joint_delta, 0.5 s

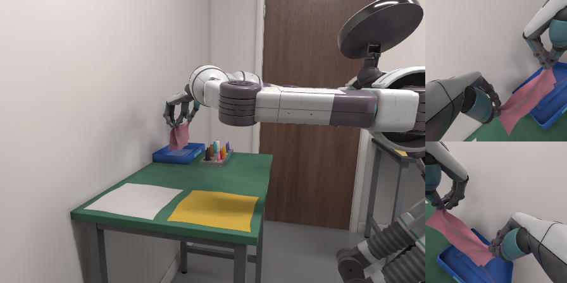R joints 119 53 -76 89 67 -62 28, 913 -306 219, 14 1 -99, 97 18 14, 0, tips 20 56 153, 35 59 154, 4 62 155. L joints 123 17 -82 81 -128 74 -123, 912 -105 218, 14 0 -99, -98 17 -14, 0, tips 23 -53 152, 30 -72 153, 6 -67 153. Torso joints 374. Base. Camera 428 1098 413, 24 -95 -21, -97 -25 0

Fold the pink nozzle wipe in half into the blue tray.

R501541501475544520430501t504522491i494486494m502492495 L506429494449487506520500t501480491i499512496m500504498 B500500500
